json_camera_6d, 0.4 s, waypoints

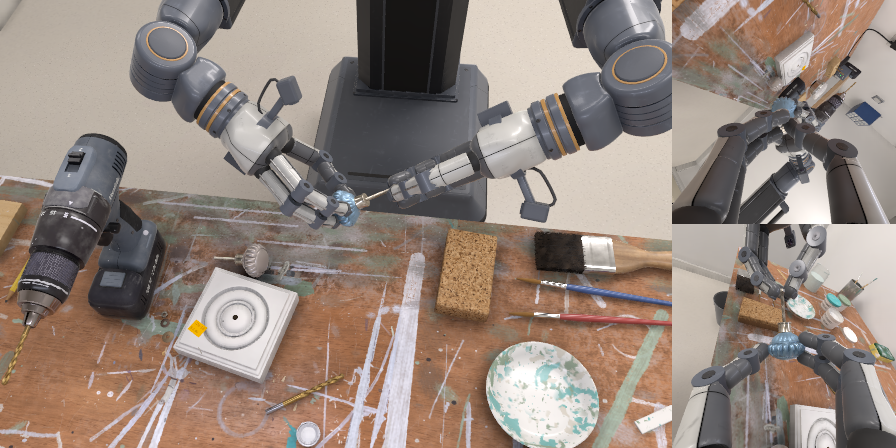R 2 -25 645, 78 62 11, -25 47 -85, 30, tips 0 -24 145, 12 24 146, -12 22 146. L 73 -37 615, -84 35 42, -38 19 -91, 0, tips 0 9 145, 12 -2 144, -12 -8 147. Camera 660, -6 -53 -85
{"right": {"position": [0.002, -0.025, 0.645], "rotation": [0.574, -0.631, -0.522, -0.250, 0.472, -0.846], "gripper": 0.030, "thumb": [0.000, -0.024, 0.145], "index": [0.012, 0.024, 0.146], "middle": [-0.012, 0.022, 0.146]}, "left": {"position": [0.073, -0.037, 0.615], "rotation": [0.392, 0.919, 0.026, -0.379, 0.187, -0.906], "gripper": 0.000, "thumb": [0.000, 0.009, 0.145], "index": [0.012, -0.002, 0.144], "middle": [-0.012, -0.008, 0.147]}}

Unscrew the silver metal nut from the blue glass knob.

{"right": {"position": [0.002, -0.025, 0.645], "rotation": [0.574, -0.631, -0.522, -0.250, 0.472, -0.846], "gripper": 0.015, "thumb": [0.000, 0.006, 0.131], "index": [0.012, 0.001, 0.138], "middle": [-0.012, -0.004, 0.134]}, "left": {"position": [0.074, -0.039, 0.618], "rotation": [0.542, 0.623, 0.564, -0.068, 0.702, -0.709], "gripper": 0.000, "thumb": [0.000, 0.003, 0.142], "index": [0.012, -0.001, 0.144], "middle": [-0.012, 0.001, 0.143]}}
